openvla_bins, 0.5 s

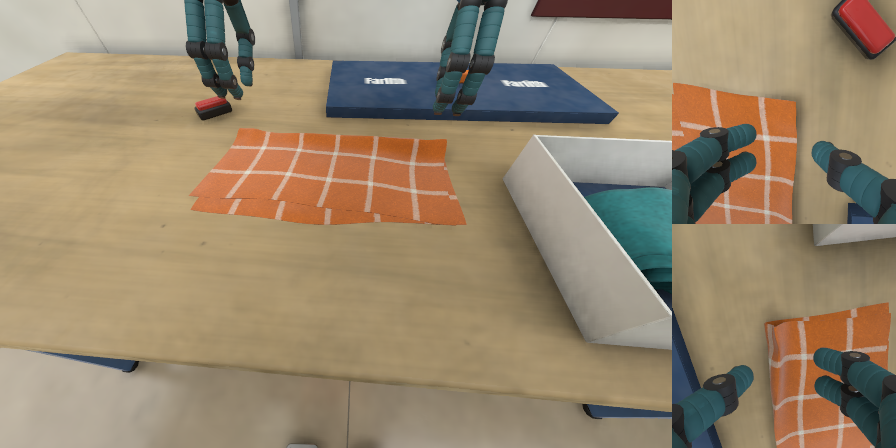R 144 -170 316, -2 72 70, -15 69 -71, 44, tips 0 -31 145, 12 29 147, -12 30 147. L -140 -204 345, -2 72 70, 16 -69 71, 40, tips 0 29 146, 12 -28 146, -12 -28 147. Base. Head 5 52. Camera 232, 0 -62 -78

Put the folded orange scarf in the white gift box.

127 123 113 151 130 126 88 128 128 128 128 128 128 128 128 128 127 121 113 152 131 126 81 128 128 128 128 128 128 128 128 128 128 128 128 128 128
